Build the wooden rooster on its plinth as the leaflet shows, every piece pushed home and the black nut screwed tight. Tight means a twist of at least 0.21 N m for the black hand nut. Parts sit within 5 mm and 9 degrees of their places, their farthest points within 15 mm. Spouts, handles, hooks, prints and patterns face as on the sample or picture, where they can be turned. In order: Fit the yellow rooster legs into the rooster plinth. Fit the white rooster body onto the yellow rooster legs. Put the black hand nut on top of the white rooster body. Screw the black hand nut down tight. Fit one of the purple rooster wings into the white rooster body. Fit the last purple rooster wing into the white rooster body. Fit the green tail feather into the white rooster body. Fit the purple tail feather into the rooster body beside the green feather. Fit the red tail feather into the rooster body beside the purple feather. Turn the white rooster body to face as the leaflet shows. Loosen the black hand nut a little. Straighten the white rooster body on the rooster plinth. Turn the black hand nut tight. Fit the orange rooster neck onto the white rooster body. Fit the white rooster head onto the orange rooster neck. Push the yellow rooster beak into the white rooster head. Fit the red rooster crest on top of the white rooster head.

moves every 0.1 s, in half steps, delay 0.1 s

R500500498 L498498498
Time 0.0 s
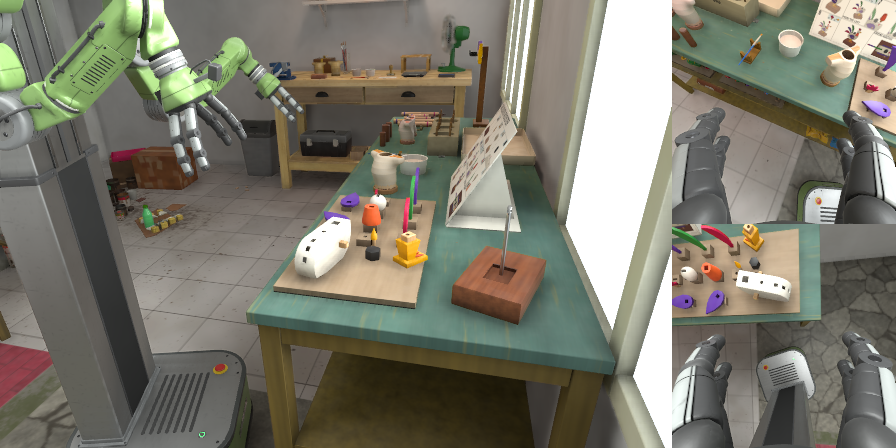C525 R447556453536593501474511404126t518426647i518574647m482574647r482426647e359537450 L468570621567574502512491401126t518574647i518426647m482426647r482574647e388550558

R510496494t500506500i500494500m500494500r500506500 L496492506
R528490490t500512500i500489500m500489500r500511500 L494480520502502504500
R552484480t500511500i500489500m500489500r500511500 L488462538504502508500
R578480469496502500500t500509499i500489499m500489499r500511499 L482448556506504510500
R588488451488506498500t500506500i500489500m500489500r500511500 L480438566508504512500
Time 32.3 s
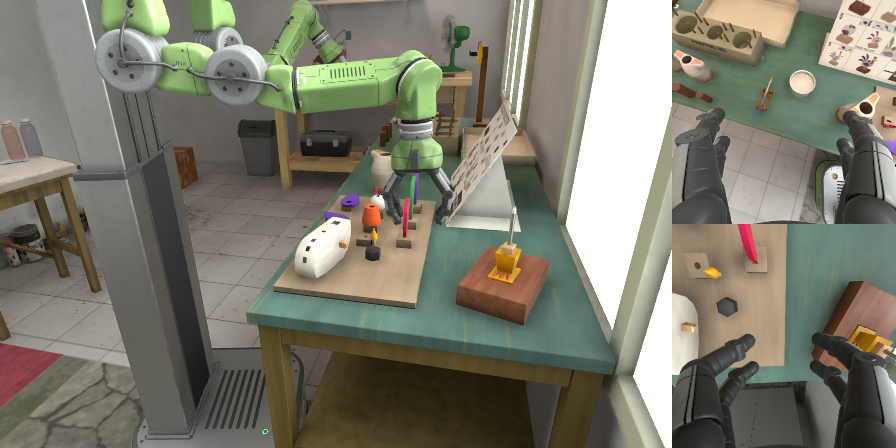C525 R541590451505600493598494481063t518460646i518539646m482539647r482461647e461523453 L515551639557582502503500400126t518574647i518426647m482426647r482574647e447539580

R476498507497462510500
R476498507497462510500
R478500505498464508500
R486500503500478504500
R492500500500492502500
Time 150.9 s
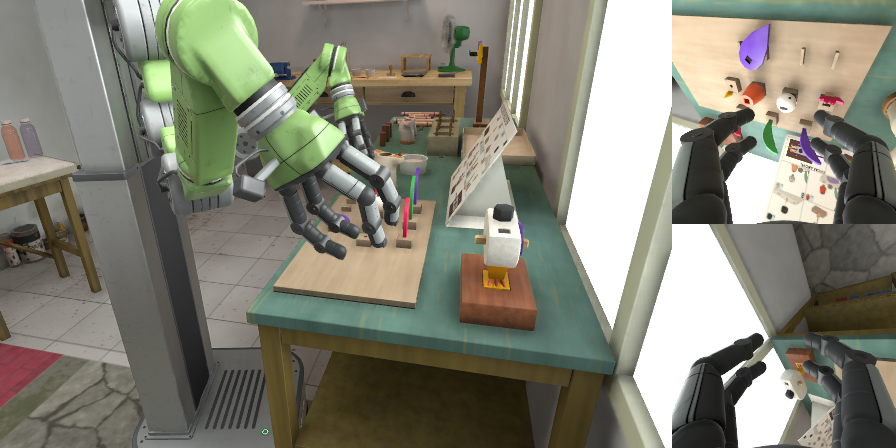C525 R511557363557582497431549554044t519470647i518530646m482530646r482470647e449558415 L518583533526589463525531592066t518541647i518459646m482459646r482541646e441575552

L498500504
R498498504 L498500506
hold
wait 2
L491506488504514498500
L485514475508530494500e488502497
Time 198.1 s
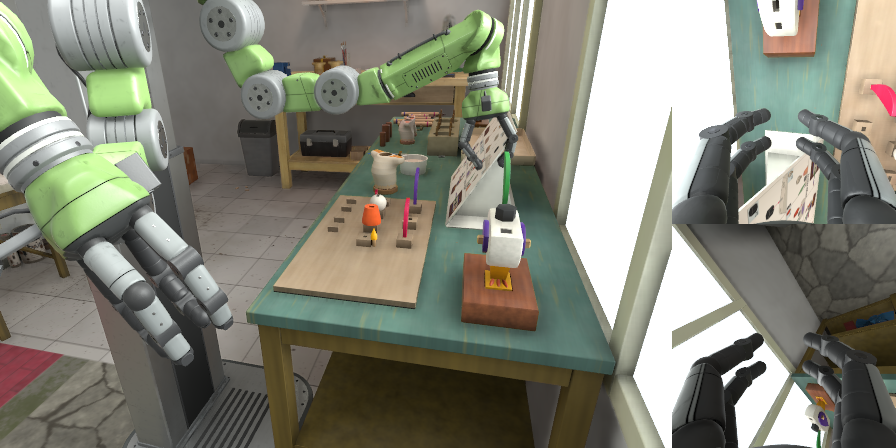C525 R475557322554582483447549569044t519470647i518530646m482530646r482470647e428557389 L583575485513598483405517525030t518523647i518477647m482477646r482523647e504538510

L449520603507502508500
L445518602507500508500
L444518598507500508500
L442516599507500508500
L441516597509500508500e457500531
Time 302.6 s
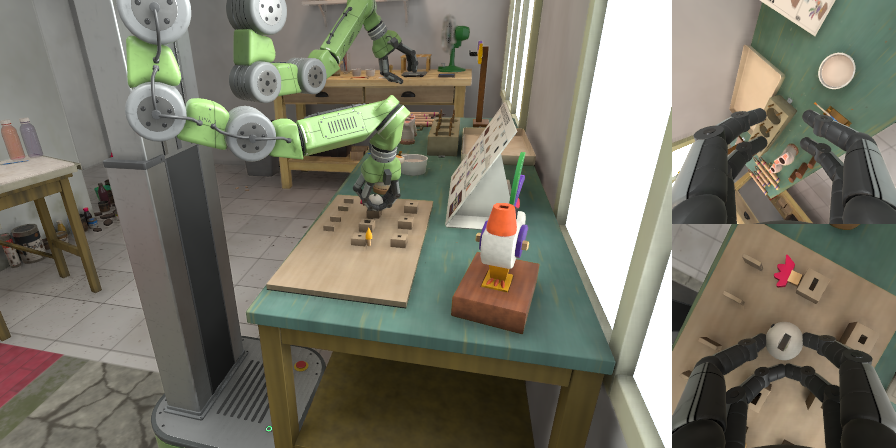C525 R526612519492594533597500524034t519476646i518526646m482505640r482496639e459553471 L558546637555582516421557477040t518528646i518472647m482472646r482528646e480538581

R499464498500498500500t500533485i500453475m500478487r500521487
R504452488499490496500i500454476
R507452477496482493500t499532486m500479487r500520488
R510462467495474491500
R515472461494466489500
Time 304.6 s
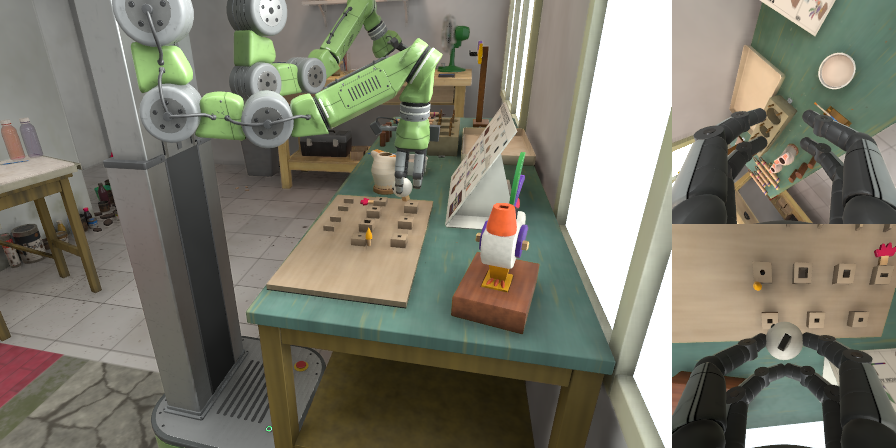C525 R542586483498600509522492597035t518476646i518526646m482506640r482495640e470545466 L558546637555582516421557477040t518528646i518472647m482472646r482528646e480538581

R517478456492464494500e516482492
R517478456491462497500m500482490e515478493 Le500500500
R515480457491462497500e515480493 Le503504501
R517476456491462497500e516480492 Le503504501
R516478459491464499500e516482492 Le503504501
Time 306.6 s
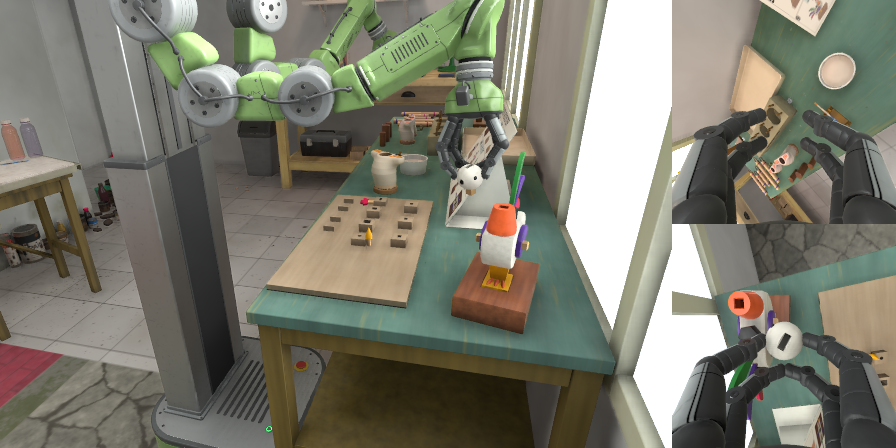C525 R563565438500597477409510540035t519475646i518526646m482506641r482495640e491533457 L558546637555582516421557477040t518528646i518472647m482472646r482528646e480538581

R516478459490466509500t500529488i499457479m500482490
R516480459490468509500
R515484461492468509500
R512490465492470507500
R510494467492474507500
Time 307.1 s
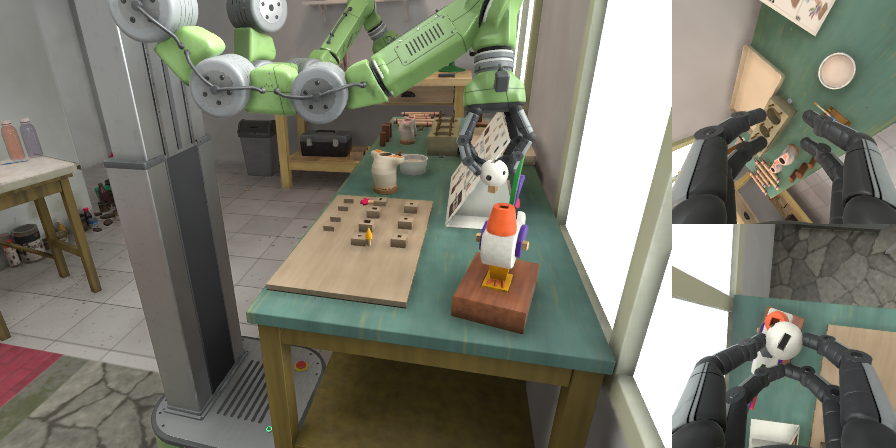C525 R568560427500595470401503511035t519475646i518526646m482506641r482495640e497532453 L558546637555582516421557477040t518528646i518472647m482472646r482528646e480538581

R506506475493480504500
R505516482497486503500
R499514490498492501500
hold
hold
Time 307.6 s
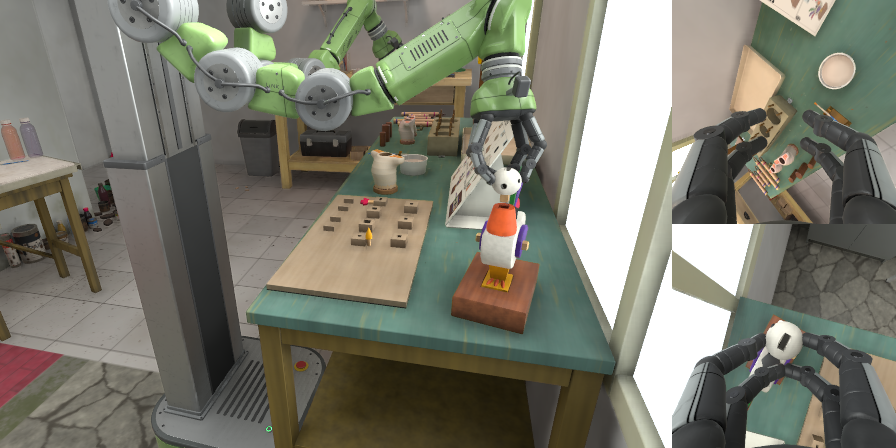C525 R570562422501594466400500497035t519475646i518526646m482506641r482495640e499534452 L558546637555582516421557477040t518528646i518472647m482472646r482528646e480538581

hold
hold
R497508499501500502500
R499518496501498502500
R499520496
R499516496
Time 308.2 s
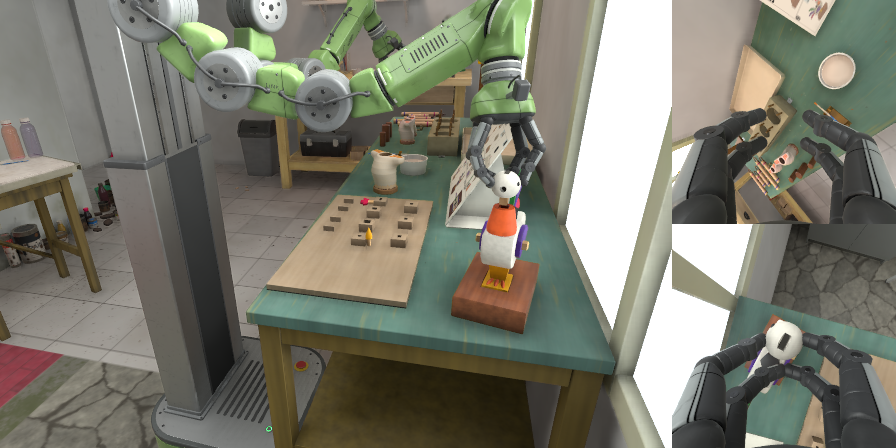C525 R570564422500594466400499496035t519475646i518526646m482506641r482495640e499535452 L558546637555582516421557477040t518528646i518472647m482472646r482528646e480538581

Ri500458480m500483490
hold
R497508499
hold
R497510499
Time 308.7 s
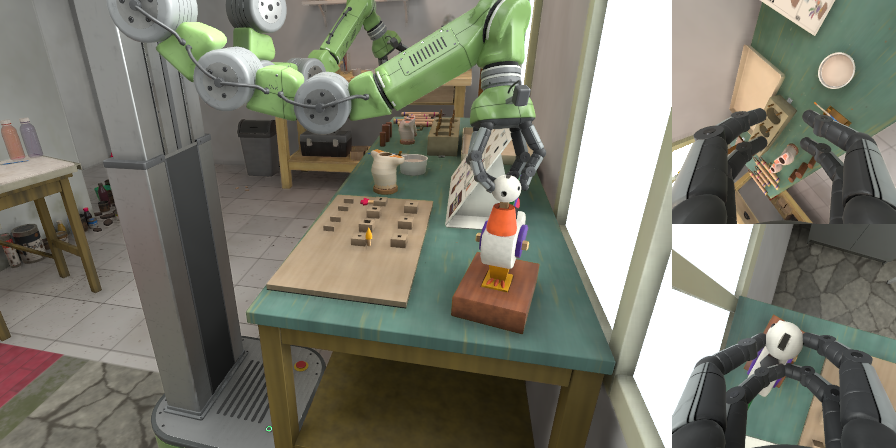C525 R570566422501594465400500496035t519476646i518526646m482506641r482495640e499536452 L558546637555582515421557477040t518528646i518472647m482472646r482528646e480538581

R497520499
R497530499498500501500
R497538499
R497542497t499530487m500482489
R497540497
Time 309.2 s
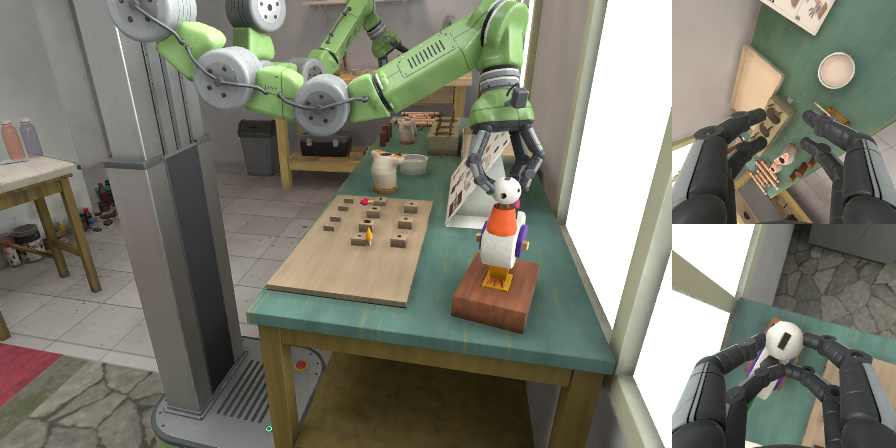C525 R570567422502593463400500496035t519476646i518527646m482506641r482495640e498537452 L558546637555582515421557477040t518528646i518472647m482472646r482528646e480538581

Ri500457479m500481489r500518489
hold
hold
R497526497
hold
R497524497
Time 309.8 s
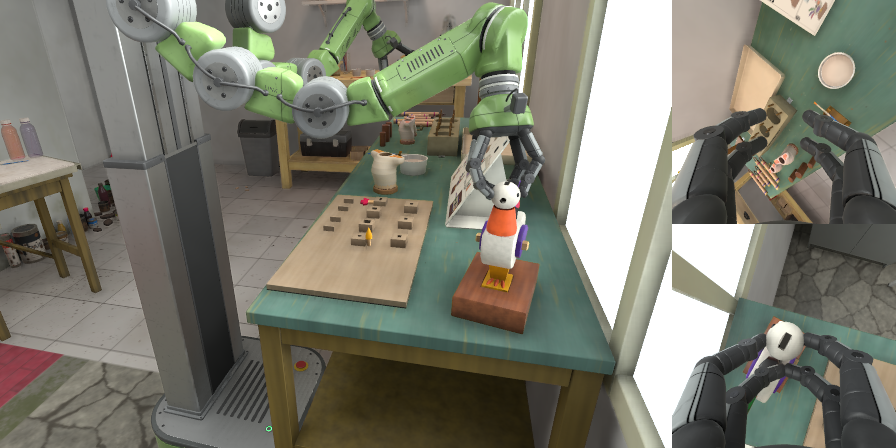C525 R570569422502593463400500496035t519476646i518527646m482506640r482495640e498538452 L558546637555582515421557477040t518528646i518472647m482472646r482528646e480538581

R497518499503500503500
R497512499499500503500
R499516498
R497522499498500501500
R497528497
R496534495
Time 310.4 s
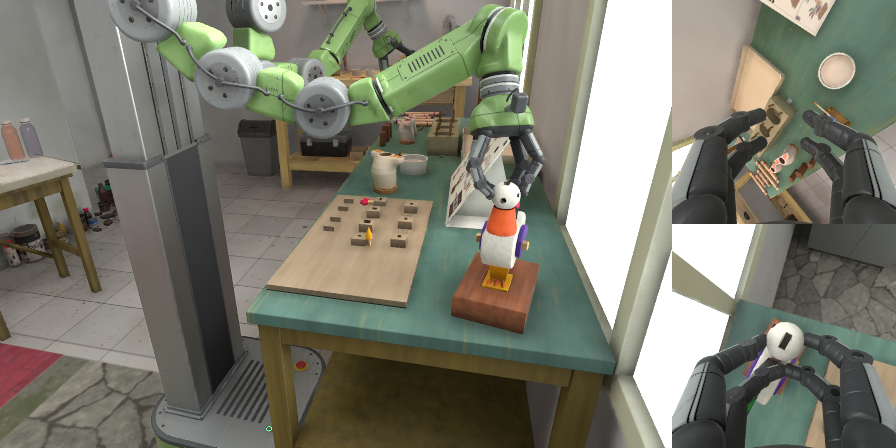C525 R570569422501592460400500497035t519476646i518527646m482506640r482495640e498538453 L558546637555582515421557477040t518528646i518472647m482472646r482528646e480538581

R498536494t500530487i500455478m500480488r500519489
hold
hold
hold
R497522497t500516495i500475493m500489495r500510495
R497514499503500501500t499500500i500499500m500499500r500501500
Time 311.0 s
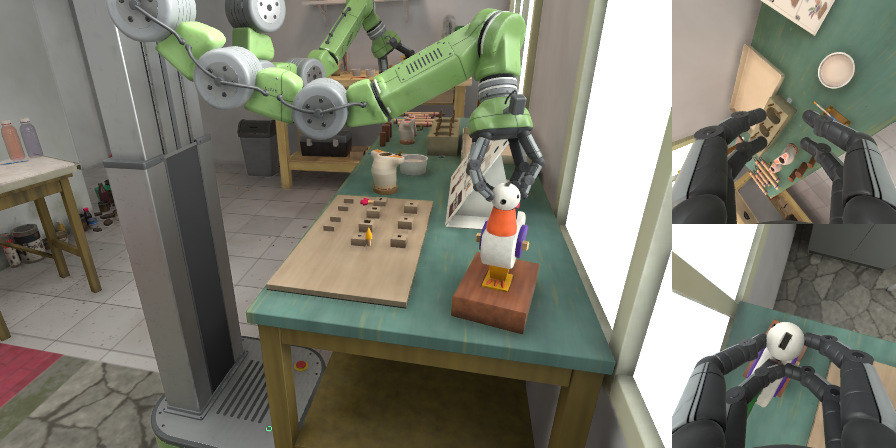C525 R570569422502591459400500496035t519477646i518528646m482506640r482495640e498539453 L558546637555582515421557477040t518528646i518472647m482472646r482528646e480538581

R497508499t500499500i500501500m500501500r500499500
R497500499500500500500t500498500i500501500m500501500r500499500
R496492499t500499500i500501500m500501500r500499500
Rt500498500i500501500m500502500r500498500
Rt500492500i500507500m500516503r500484503
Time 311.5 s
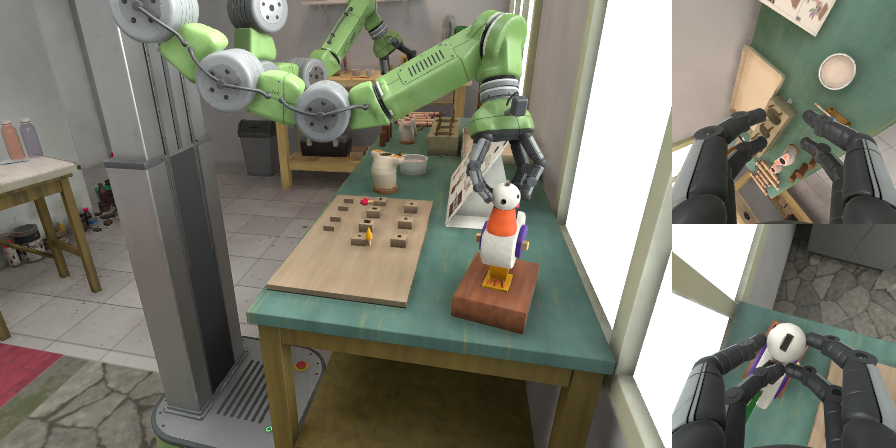C525 R571570421501591459400500497042t519474646i518531647m482508641r482493641e497540454 L559546637555582516421557477040t518528646i518472647m482472646r482528646e480538581

Rt500488500i500511499m500524504r500475504
R497500499i500508500m500524504r500476505
Rt500496501i500502500r500483503
Ri500497500m500508501
R497498499m500504500r500495500
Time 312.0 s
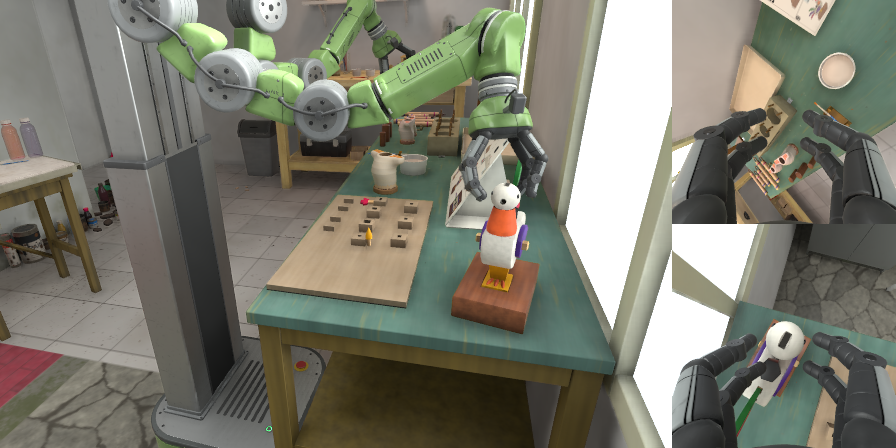C525 R570569422501591459400500496062t519462646i518540647m482532646r482468646e497539454 L558546637555582516421557477040t518528646i518472647m482472646r482528646e480538581

R497488503m500503501
R496476508
R496464512
R496456514
R498460513
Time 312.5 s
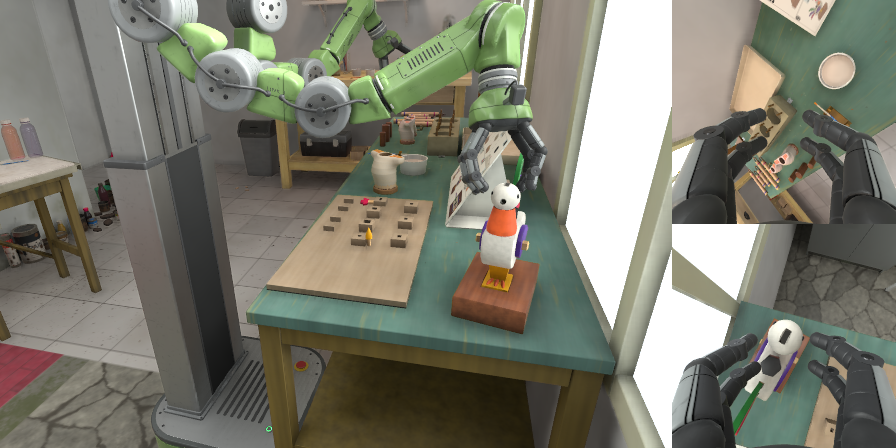C525 R570565423502591459400500496058t519463647i518537646m482537647r482463646e498537455 L558546637555582516421557477040t518528646i518472647m482472646r482528646e480538581

R497470509
R496484506
hold
hold
R497498497
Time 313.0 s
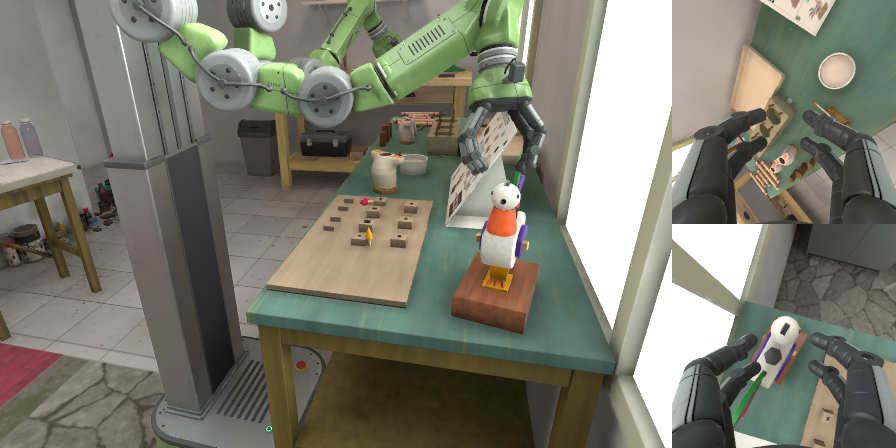C525 R570559426502591459400500496058t519463647i518537646m482537647r482463646e499534456 L558546637555582516421557477040t518528646i518472647m482472646r482528646e480538581

hold
Rt500495501i500505502m500505501r500495502
Rt500483503i500517503m500517502r500483503
Rt500472502i500529502m500529501r500471502
Rt500472500i500531499m500531499r500469499
Rt500478496i500522497m500522497r500478497
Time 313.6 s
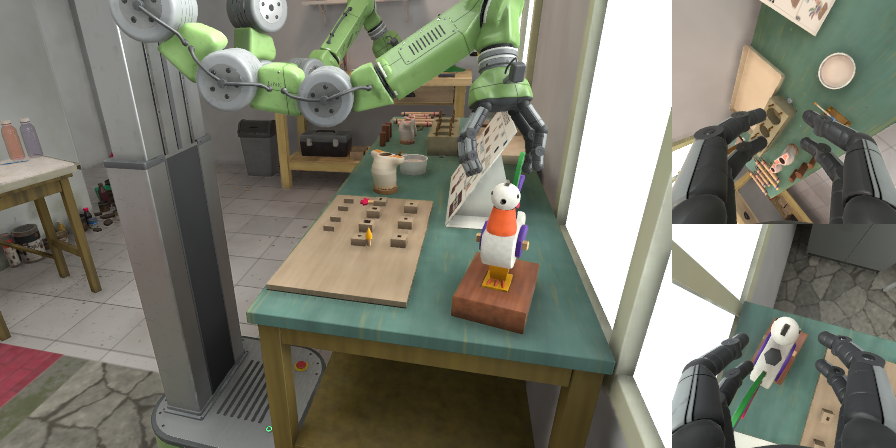C525 R570559426501591459400500497089t519447650i518552650m482552649r482448649e499534456 L558546637555582516421557477040t518528646i518472647m482472646r482528646e480538581

hold
hold
Rt500499500
hold
R496500501t500506501i500498500m500497500r500503500
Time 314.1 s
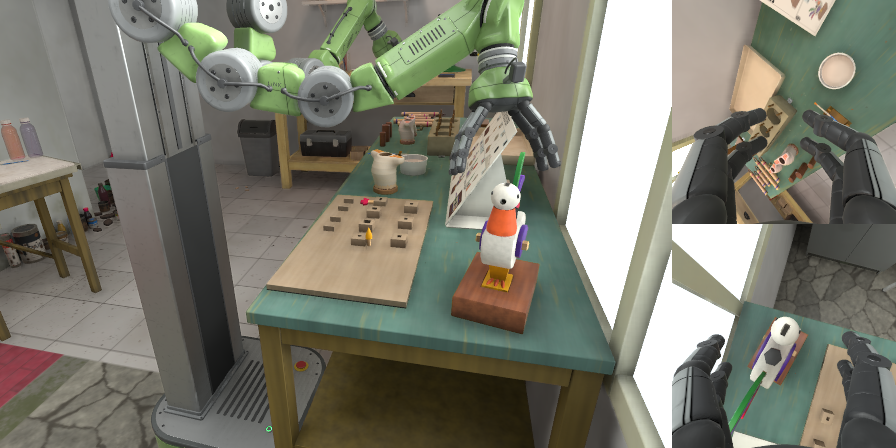C525 R570559426501591459400500497126t519425646i518574647m482574646r482427647e499534456 L558546637555582516421557477040t518528646i518472647m482472646r482528646e480538581

R491500505503506497500t500513500i500492500m500491500r500508500
R485498511504512492500i500489500m500488500r500512500
R477498518507518489500t500509500i500489500m500488500r500511500
R468498525510524486500t500506500i500490500m500488500r500511500
R465498528511530484500t500505500i500490500m500488500r500511500
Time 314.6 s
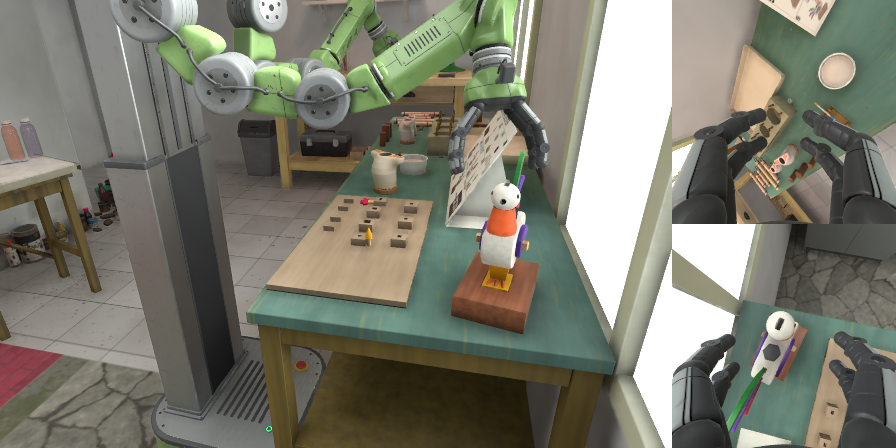C525 R568559428503592461400505504108t519439647i518563647m482562647r482438647e497535456 L558546637555582516421557477040t518528646i518472647m482472646r482528646e480538581

R463498529513532483500t500505500i500490500m500488500r500511500
R464498531513532483500t500505500i500490500m500488499r500511500
R464498531511532484500t500507500i500489499m500488494r500511496
R464500531511532484500t500508500i500489495m500488489r500511492
R464500531513532483500t500508499i500489490m500488485r500512486
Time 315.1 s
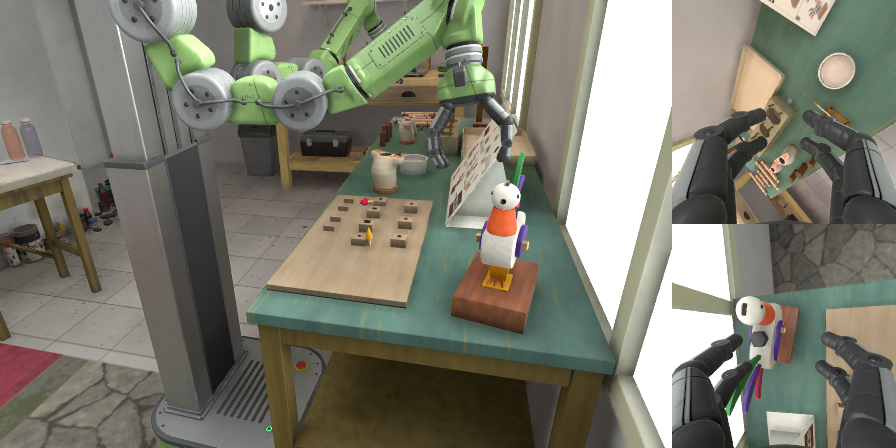C525 R560559437508595469407518532085t519447647i518548647m482543645r482454646e486536458 L558546637555582516421557477040t518528646i518472647m482472646r482528646e480538581

R464500531513530483500t500508496i500487485m500489489r500512487
R466498530511530484500t500509493i500489488m500490494r500511491
R464500531511532484500t500509490i500490493m500490499r500511497
R464500531513532483500t500512487i500490498m500495500r500506499
R464504531513532483500t500511491i500494500m500495500r500505500
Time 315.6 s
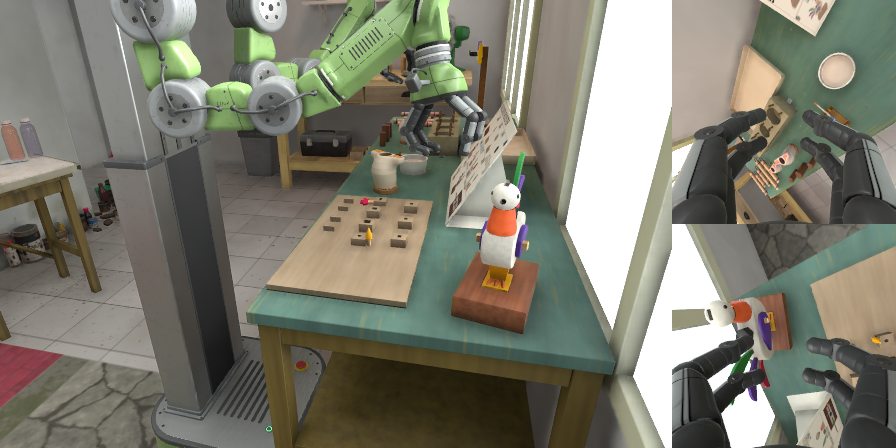C525 R551559445516596476424527559052t519462640i518529631m482526631r482473631e475538460 L558546637555582516421557477040t518528646i518472647m482472646r482528646e480538581

R466506530511530484500t500509495i500494500r500504500
R466508530511530484500t500506499m500497500
R464510531511530484500t500505500
R464516531513532483500t500505500m500499500
R464518531513532483500t500504499i500497499m500498499r500503499
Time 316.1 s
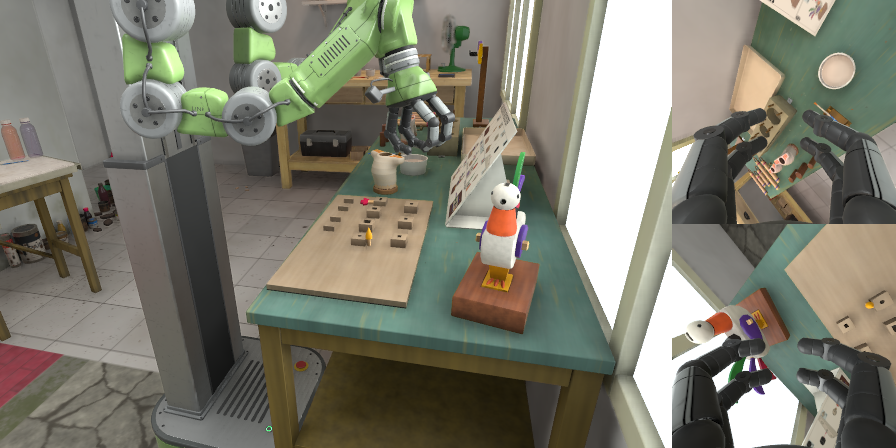C525 R543560454525595481448530580030t519475631i518521631m482521631r482479631e462543462 L558546637555582516421557477040t518528646i518472647m482472646r482528646e480538581

R464522531511532484500t500506497i500493497m500493497r500507497
R464524533511530484500t500500499i500498499m500499499r500501499
R464530533511530484500t500500501i500502501m500502501r500498501
R464532531513530483500t500499501
R464536531513530483500i500503501
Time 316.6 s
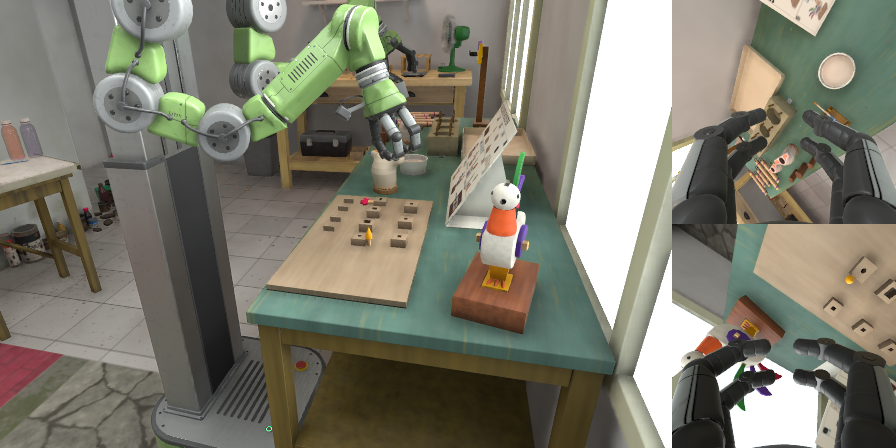C525 R534566463535592482478527594023t519479630i518518630m482518630r482482630e448550463 L558546637555582516421557477040t518528646i518472647m482472646r482528646e480538581

R464540531511532484500i500501500m500501500r500499500
R464546531511532484500
R464550533511532482500
R464556533513530481500
R464560531513530483500
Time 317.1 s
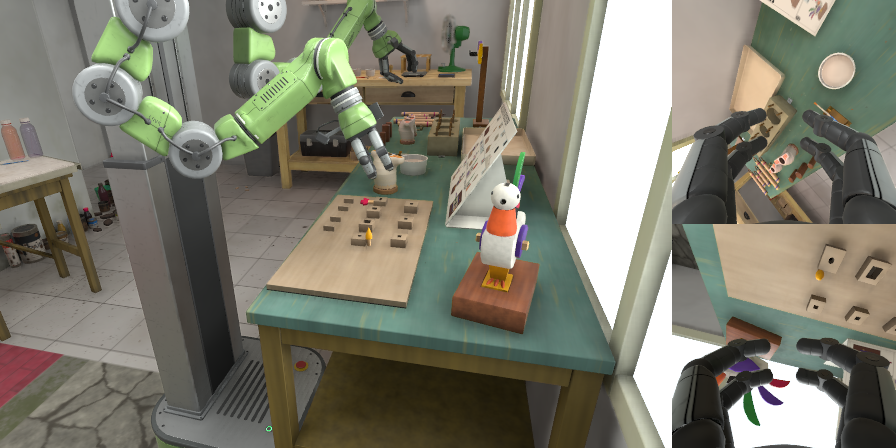C525 R525577471544588480510518598025t519479630i518520631m482521631r482480631e433558462 L558546637555582516421557477040t518528646i518472647m482472646r482528646e480538581

R466566530513530483500
R468570531511530482500
R471576528511530484500
R476578525511528484500
R490566514509520489500
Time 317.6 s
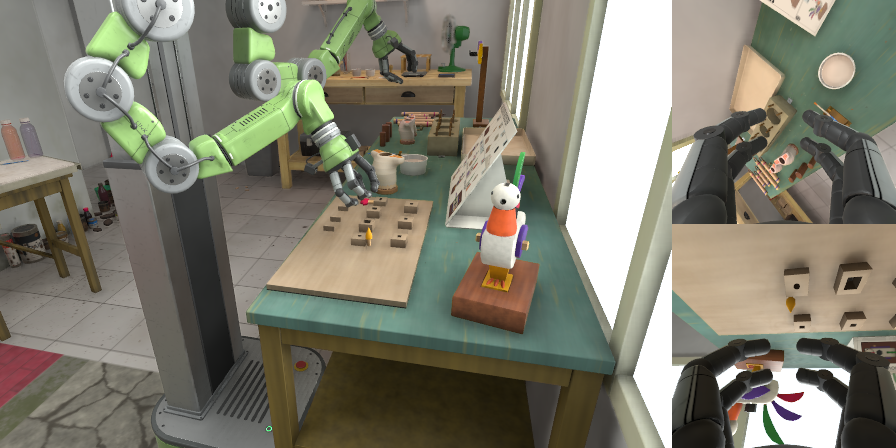C525 R518595480551582476538504592025t519480630i518520631m482521631r482480631e422563456 L558546637555582516421557477040t518528646i518472647m482472646r482528646e480538581

R501548504504510494500
R505524496503504497500
R501508496
R497500499
hold
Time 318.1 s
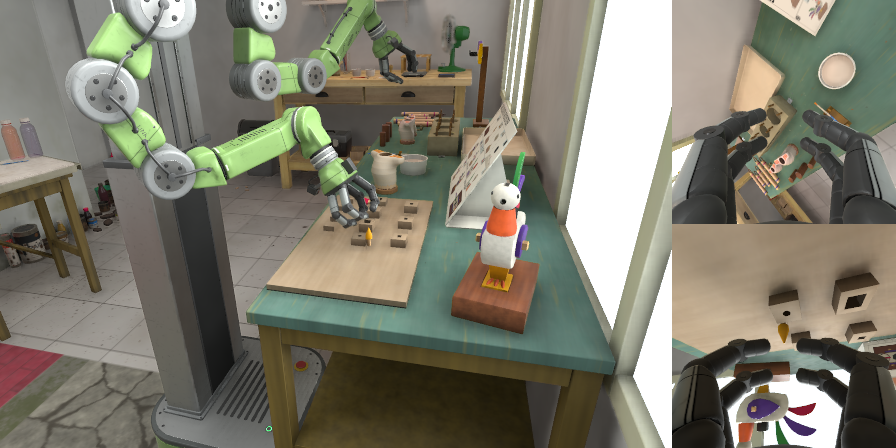C525 R517606481554580474547497588025t519480630i518520631m482521631r482480631e420565455 L558546637555582516421557477040t518528646i518472647m482472646r482528646e480538581

hold
hold
R505508496499500503500
R512518492497500505500
R519530487
R523536486499500503500t500503500i500497500m500497500r500503500
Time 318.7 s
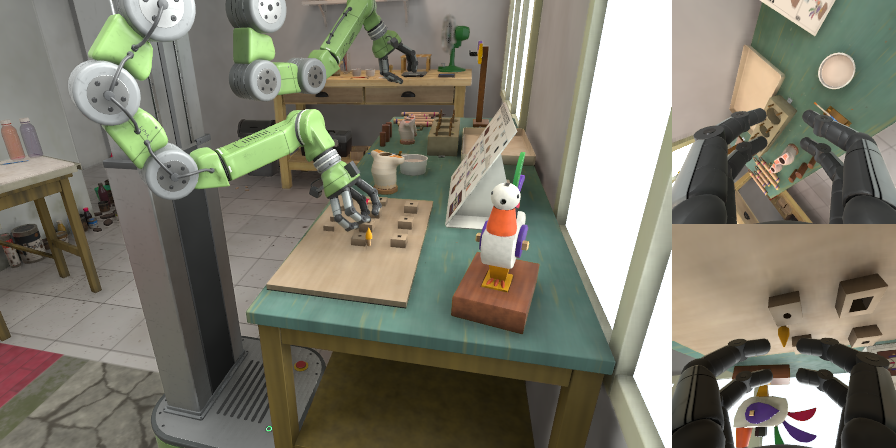C525 R519608480552581473547499588025t519480630i518520631m482521631r482480631e422565456 L558546637555582516421557477040t518528646i518472647m482472646r482528646e480538581

R521534487t500505500i500495500m500495500r500505500
R516524491i500495500
R506514494t500504500i500495500m500495500r500505500
Ri500495500m500495500r500505500
Rt500502500i500495500m500495500r500505500
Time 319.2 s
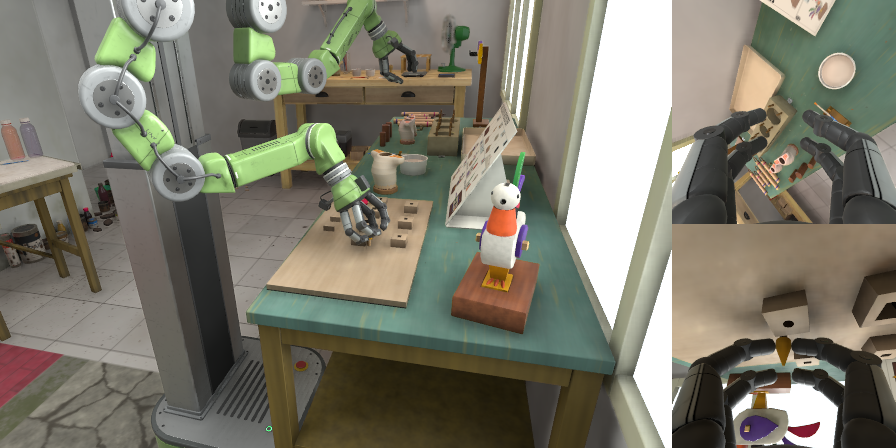C525 R523615478551581472547500588014t519485630i518515631m482515631r482485631e424567458 L558546637555582516421557477040t518528646i518472647m482472646r482528646e480538581

Rt500498500i500500499m500495500r500505500
Ri500501499m500495500r500505500
Rm500495500r500505500
Rm500495500r500505500
Rt500502500i500499500m500499500r500501500
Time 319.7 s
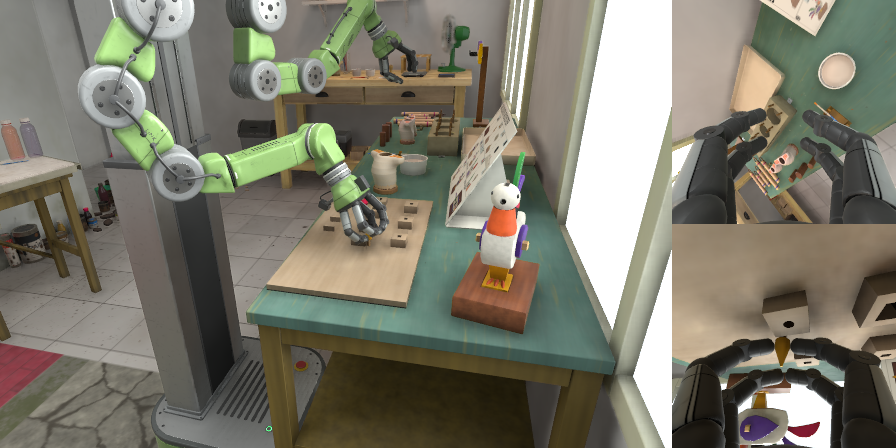C525 R523615478551581472547500588015t519483631i518514630m482508631r482492631e424567457 L558546637555582516421557477040t518528646i518472647m482472646r482528646e480538581

Rt500506498i500493497m500495496r500505496
Rt500504500i500498500m500497499r500503499
Rm500498499r500502499
Rt500505498i500494497m500493497r500507497
R497496499t500508495i500487493m500488492r500512492 L498498494t500498500i500503500m500502500r500498500
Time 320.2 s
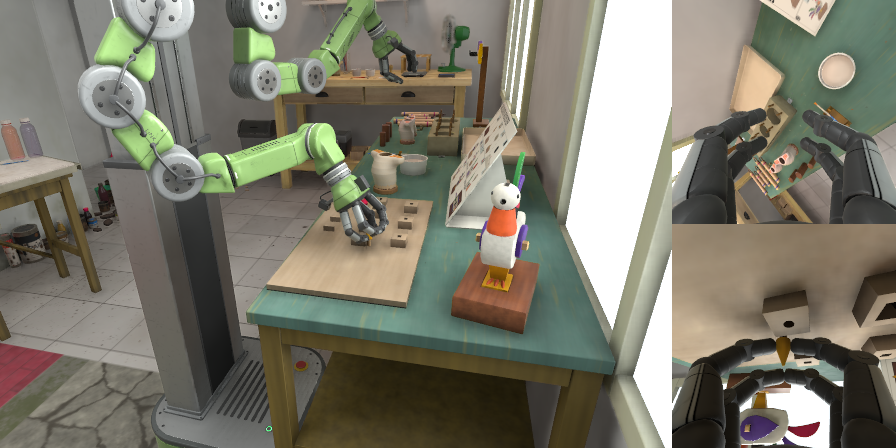C525 R523615478551581472547500588012t519486631i518514631m482507630r482493631e424567457 L558546637555582516421557477040t518528646i518472647m482472646r482528646e480538581

R497480499t500509494i500485491m500486491r500514491 L499498479500502500500t500492500i500509500m500507500r500492500
R499464496t500510494i500485492m500485491r500515491 L501496458498504501500t500489500i500512500m500511500r500488500e499510485
R507452483508504499500 L502496430499508503500t500497499i500506498m500505499r500495499e498516475
R514448466516508499500 L505498406499512504500t500486495i500522491m500521492r500479492
R525450448524512496500t499509495 L507496393497514505500t500497500i500502500m500502500r500497500
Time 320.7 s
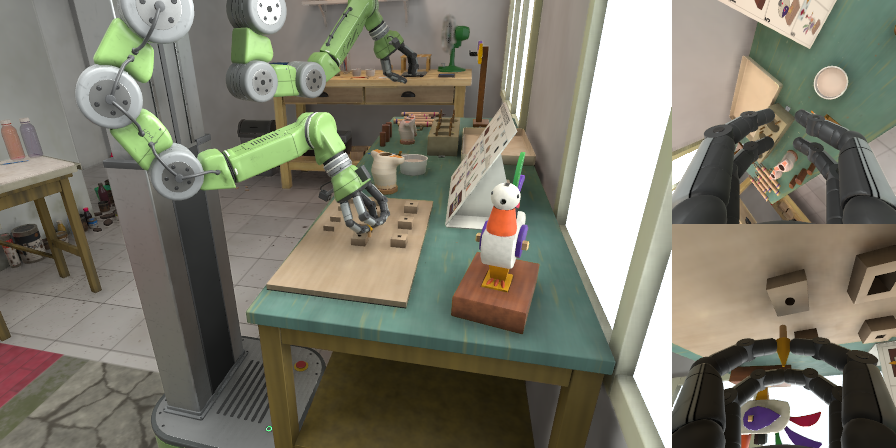C525 R524608476551582475549497587010t519487630i518513630m482506630r482494631e424567458 L559546627555583513420556480021t518520646i518482646m482481646r482519646e480540578

R528462436528514497500e496472506 L505498387495514504500t500499502i500499502m500501502e497520465
R532466431533516498500e503472510 L505498387495514504500t500499500i500502500m500503500r500497500e500524468
R531468429535516497500e513482508 L508498388497514505500t500484493i500523489m500523489r500477489e497514465
R533470428534516495500 L507500388496514506500t500500501i500497501m500498501r500502501e499506465
R533468428534516495500 L507498386495514504500t500505503e500506468
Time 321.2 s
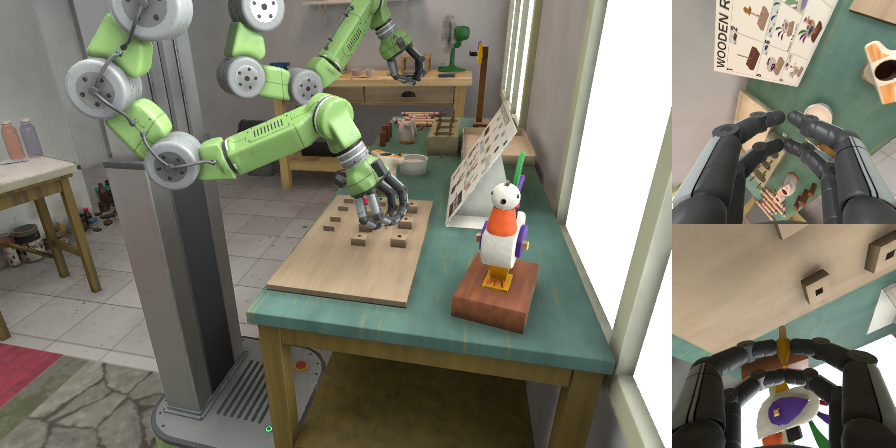C525 R532598460551586492559472576010t518487630i518513630m482506631r482494631e425562460 L561546598552585505416553489000t518508643i518497641m482494642r482506642e478544568

R531468429533516498500 L507498386495514504500i500488505
R531468429533516498500 L508498388497514505500
R531468429534516495500 L508500388497514505500e503498472
R531468429534516495500 L506500389495514504500e512504473
R531468429535516497500 L506498389495514504500
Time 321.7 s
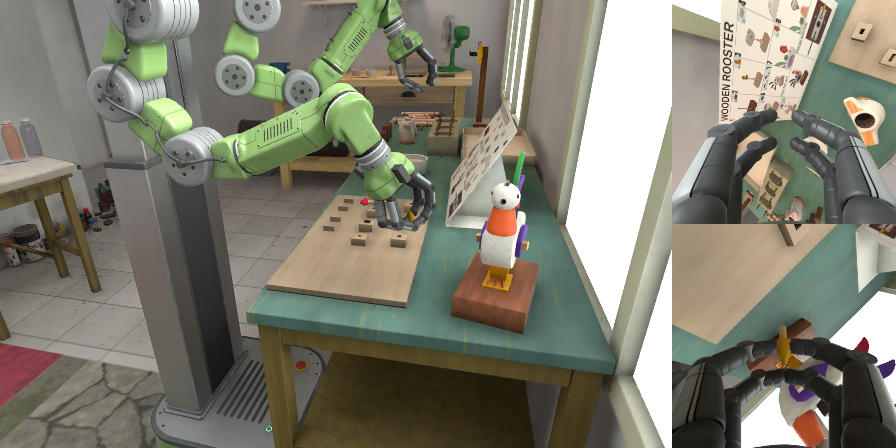C525 R542590442554584511567450554010t518487630i518513630m482506631r482494631e436559458 L563546568549587497413549498015t518516647i518485647m482484646r482515646e478544560

R531468429533516498500 L508498388495514504500
R531470429533516498500 L508502388497514505500
R531470429534516495500 L506502391497512505500
R530468431534516495500 L506502391495514504500
R529470434532516496500 L506502391495514504500e520494470
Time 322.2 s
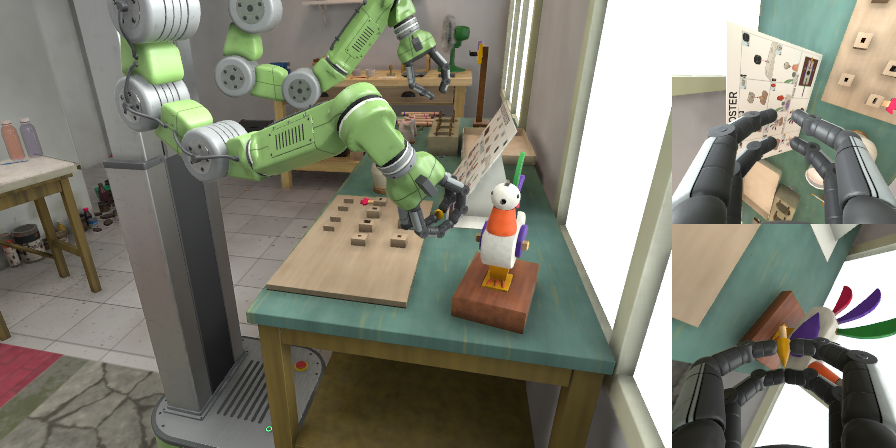C525 R551582424559576528571435526010t518487630i518513630m482506631r482494631e449554447 L566546539545589490411545507015t518516647i518484647m482484646r482516646e481543553

R529472436530516496500 L506504391497514503500e527496466
R529474440528514497500 L506506391497514503500
R528474444528514497500 L506506391495514504500
R527476449527514498500 L507506393495512504500
R526478456527514498500 L507508393495512504500
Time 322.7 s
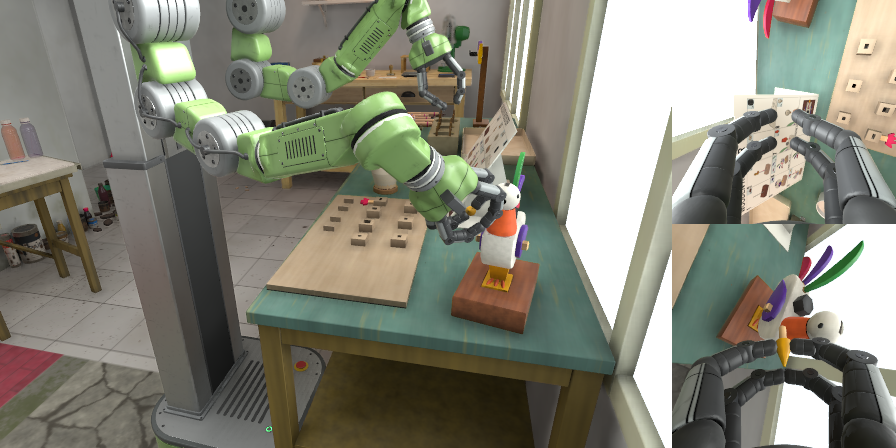C525 R559575408565565540571430498010t518487630i518513630m482506631r482494631e459548434 L568548510540590482411542516015t518516647i518484647m482484646r482516646e486540544

R526480464524512496500 L507510393497514503500
R525486479518508498500 L507512393497514503500
R521492493512506498500 L507512393497514503500
R511496503506504498500i499485491 L507512394494514502500
Ri499485491 L507514394494514502500
